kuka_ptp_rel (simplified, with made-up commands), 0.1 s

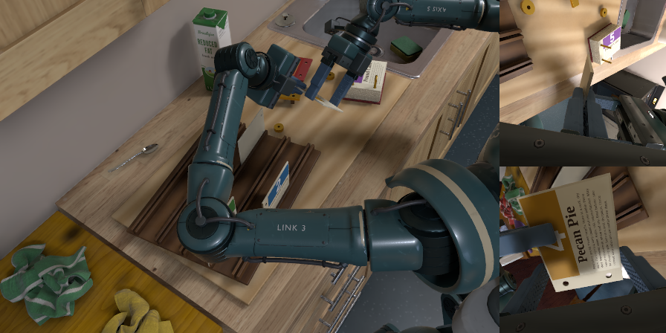R joints 87 9 -78 77 -67 65 -132, 454 149 199, -18 68 -71, 19 -68 -71, 89. L joints 76 60 -61 101 113 -71 -128, 492 187 217, 19 -69 -70, 17 -68 71, 2. Torso joints 439. Base. Camera -187 559 878, 61 -22 -76, -43 -90 -8

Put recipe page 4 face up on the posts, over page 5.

R: GRIP(83.2)
L: PTP_REL {A1 0.01, A2 0.00, A3 -0.02, A4 -0.01, A5 -0.06, A6 -0.06, A7 -0.04}
L: GRIP(13.4)
